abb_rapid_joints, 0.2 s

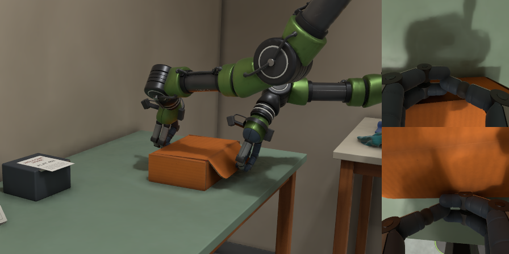R joints -27 -7 96 43 -61 97, 435 34 31, 26 14 -96, 7 -99 -13, 0, tips 0 -3 127, 12 2 128, -12 3 129. L joints -10 29 53 53 -69 80, 673 16 61, 23 -20 -95, -2 -98 20, 0, tips 0 2 127, 12 -3 129, -12 -4 129. Torso joints 711. Base. Camera -36 1316 455, 42 -88 -22, -90 -44 3
T_ROB_R: MoveAbsJ [-27.0,-6.5,96.3,42.6,-61.4,97.0], vmax, fine, tool0;
T_ROB_R: g_MoveTo 0.0;
T_ROB_R: Set_thumb [0.0,-2.9,127.4];
T_ROB_R: Set_index [11.5,1.7,127.7];
T_ROB_R: Set_middle [-11.5,2.9,129.3];
T_ROB_L: MoveAbsJ [-9.5,29.0,53.4,53.2,-68.6,80.2], vmax, fine, tool0;
T_ROB_L: g_MoveTo 0.0;
T_ROB_L: Set_thumb [0.0,2.2,127.0];
T_ROB_L: Set_index [11.5,-2.9,129.4];
T_ROB_L: Set_middle [-11.5,-3.6,129.0];
Set_torso [710.6];
Set_base [0.0,0.0,0.0];

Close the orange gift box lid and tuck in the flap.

T_ROB_R: MoveAbsJ [-27.9,-6.2,92.0,43.7,-56.7,93.3], vmax, fine, tool0;
T_ROB_R: Set_thumb [0.0,2.5,124.3];
T_ROB_R: Set_index [11.5,-1.3,127.7];
T_ROB_R: Set_middle [-11.5,-0.9,126.7];
T_ROB_L: MoveAbsJ [-9.7,28.4,52.6,53.7,-67.1,78.4], vmax, fine, tool0;
T_ROB_L: Set_thumb [0.0,4.2,129.0];
T_ROB_L: Set_index [11.5,-2.9,130.3];
T_ROB_L: Set_middle [-11.5,-3.8,130.2];
Set_base [0.2,-0.1,0.0];
